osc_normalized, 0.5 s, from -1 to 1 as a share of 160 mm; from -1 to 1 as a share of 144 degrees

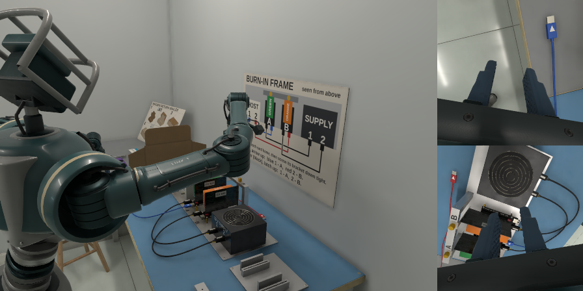R 565 -163 289, -1 -1 -100, -97 -26 1, 26. L 390 473 88, 21 18 -96, 70 -71 2, 36. Base. Camera -178 -790 669, 69 66 -31, 69 -72 0

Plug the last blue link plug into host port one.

[0.000, 0.000, 0.000, 0.000, 0.000, 0.000, 0.53, 0.495, 0.033, -0.125, -0.042, 0.034, 0.130, 0.35, 0.000, 0.000, 0.000]
